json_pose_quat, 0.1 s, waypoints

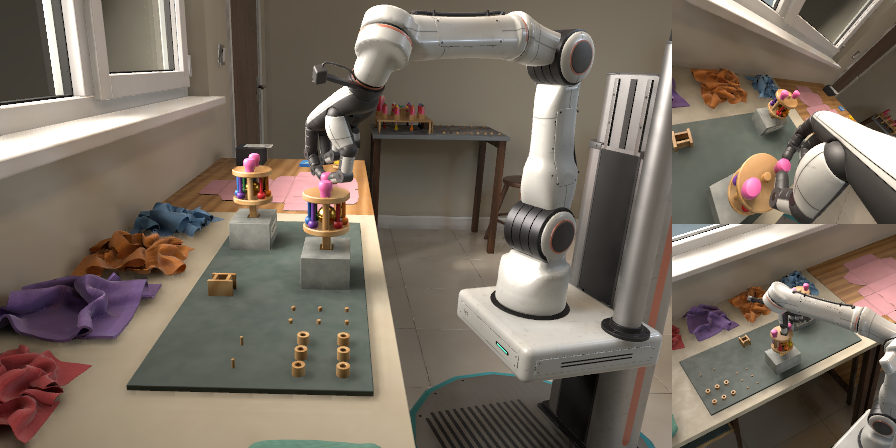R 531 -5 189, 0 0 -100, 32 -95 0, 9, tips 24 45 154, 26 86 156, 9 64 90, -15 60 80, -31 59 73. Base. Camera 745 937 410, -23 -93 -30, -97 23 1
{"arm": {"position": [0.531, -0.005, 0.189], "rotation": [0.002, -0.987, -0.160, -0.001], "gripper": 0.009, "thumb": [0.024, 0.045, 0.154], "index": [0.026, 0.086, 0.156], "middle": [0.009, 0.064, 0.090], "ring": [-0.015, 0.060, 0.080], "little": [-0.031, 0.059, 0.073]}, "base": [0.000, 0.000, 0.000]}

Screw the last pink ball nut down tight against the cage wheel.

{"arm": {"position": [0.530, -0.005, 0.189], "rotation": [0.000, -0.986, -0.167, 0.000], "gripper": 0.000, "thumb": [0.025, 0.047, 0.153], "index": [0.026, 0.084, 0.155], "ring": [-0.015, 0.061, 0.079], "little": [-0.030, 0.059, 0.073]}}
